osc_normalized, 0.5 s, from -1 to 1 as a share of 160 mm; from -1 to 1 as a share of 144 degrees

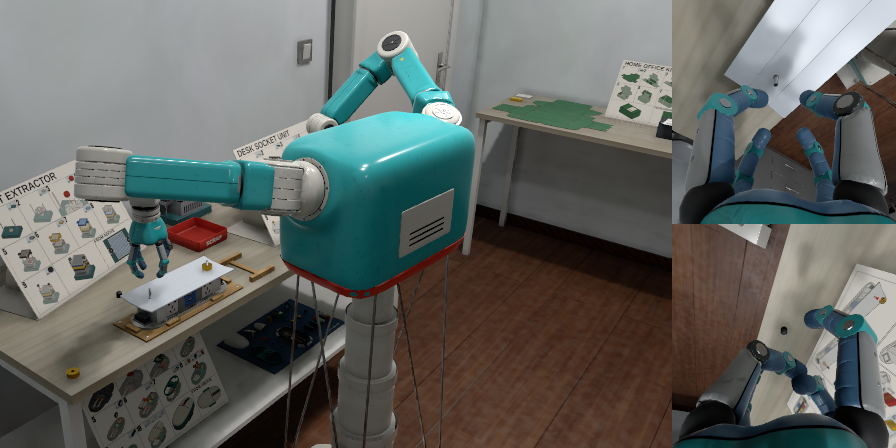R 376 -222 145, 0 0 -100, 94 -34 0, 0, tips 0 18 98, 33 0 123, 0 19 87, -33 0 123. L 363 354 147, -1 -2 -100, 5 -100 2, 43, tips 0 28 123, 28 0 123, 0 -28 123, -28 0 123. Base. Camera -849 1152 912, 59 -70 -41, -75 -66 4

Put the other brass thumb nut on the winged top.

[0.000, 0.000, 0.000, 0.000, 0.000, 0.000, 1.00, 0.000, 0.000, 0.000, 0.000, 0.000, 0.000, 0.000, 0.000, 0.000, 0.000, 0.000, 0.000, -0.147, 0.781, -0.192, 0.005, -0.001, 0.281, 0.31, 0.000, 0.000, 0.000, 0.000, 0.000, 0.000, 0.000, 0.000, 0.000, 0.000, 0.000, 0.000, 0.000, 0.000, 0.000]
